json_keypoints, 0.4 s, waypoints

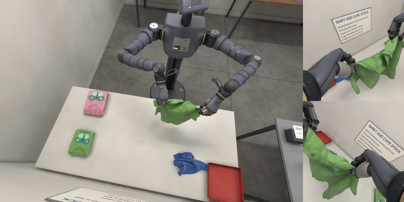R 629 -66 484, 18 13 -97, 95 23 21, 2, tips 15 36 126, 21 54 126, 4 53 127, -13 47 122, -28 49 109. L 636 159 472, 7 -46 -88, -94 27 -21, 0, tips 16 -44 122, 21 -58 125, 4 -57 124, -12 -54 122, -28 -57 109. Base. Camera 1002 -98 1298, -41 -6 -91, -16 99 1
{"right": {"points": [607.4, -81.9, 600.9, 618.9, -68.4, 481.7, 639.7, -63.3, 486.3], "thumb": [14.5, 36.4, 125.9], "index": [21.3, 53.7, 126.4], "middle": [4.2, 52.7, 127.0], "ring": [-12.9, 47.4, 122.0], "little": [-27.6, 48.6, 109.3]}, "left": {"points": [627.6, 214.1, 578.5, 626.1, 161.2, 470.3, 644.9, 155.9, 474.5], "thumb": [15.6, -44.2, 122.1], "index": [20.8, -58.3, 124.8], "middle": [3.8, -57.3, 124.1], "ring": [-12.3, -53.9, 121.8], "little": [-28.0, -56.7, 109.3]}, "base": [0.0, 0.0, 0.000]}

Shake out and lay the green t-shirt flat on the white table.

{"right": {"points": [607.3, -82.4, 600.7, 619.2, -68.7, 481.6, 638.2, -64.1, 485.7], "thumb": [15.5, 48.5, 121.9], "index": [21.0, 45.7, 123.7], "middle": [4.2, 46.4, 123.6], "ring": [-12.8, 47.6, 122.0], "little": [-27.7, 49.4, 109.3]}, "left": {"points": [626.5, 212.1, 578.2, 625.0, 159.2, 470.1, 643.8, 153.8, 474.2], "thumb": [16.3, -50.9, 119.8], "index": [20.5, -52.0, 122.7], "middle": [3.9, -55.7, 123.4], "ring": [-12.3, -53.8, 121.8]}, "base": [0.0, 0.0, 0.001]}
